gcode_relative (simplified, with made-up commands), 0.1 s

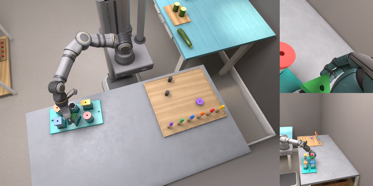R 415 -430 940, 1 0 -100, 99 -11 1, 35, tips 13 16 104, 21 63 105, 4 63 105. Base. Camera 822 -198 1988, -38 17 -91, 33 94 4

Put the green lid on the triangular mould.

G91 G1 X-2.5 Y0.7 Z-2.5 A-0.2 B0.4 C-0.5 S20.3
